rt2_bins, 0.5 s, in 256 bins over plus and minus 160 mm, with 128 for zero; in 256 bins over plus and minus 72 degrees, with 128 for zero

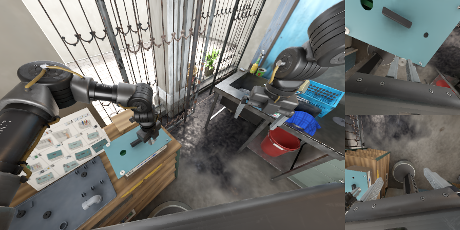R 358 -350 431, 0 0 -100, -58 -81 0, 110. L 454 45 219, 0 0 -100, 68 -73 0, 21. Base. Camera 128 -12 768, 66 -10 -74, -15 -99 0

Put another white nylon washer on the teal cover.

0 128 128 128 128 128 128 0 150 76 122 128 128 132 219 128 128 128
